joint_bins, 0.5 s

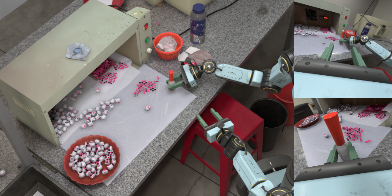R joints -10 23 39 93 -111 40 -47, 429 -577 42, 94 -9 -34, -9 -100 -1, 30. L joints 71 5 -102 91 -53 -12 -55, 381 -257 177, 16 -98 -11, -99 -16 0, 55. Torso joints 235. Camera 852 703 1610, -15 -61 -78, -95 31 -7

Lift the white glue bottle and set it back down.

128 128 128 128 128 128 128 116 128 128 128 128 128 128 128 129 128
